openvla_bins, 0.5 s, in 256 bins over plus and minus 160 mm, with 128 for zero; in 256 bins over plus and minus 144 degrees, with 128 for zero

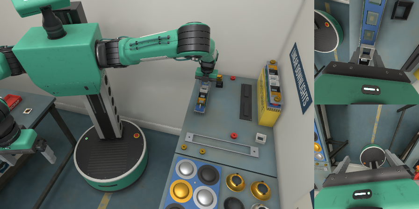R -369 164 592, 6 69 72, -100 6 2, 110. L 267 -94 1132, 6 70 71, 95 19 -26, 39. Base. Camera 1633, -6 -69 -72

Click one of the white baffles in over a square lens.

128 128 128 128 128 128 255 128 139 139 128 128 128 72 128 128 128
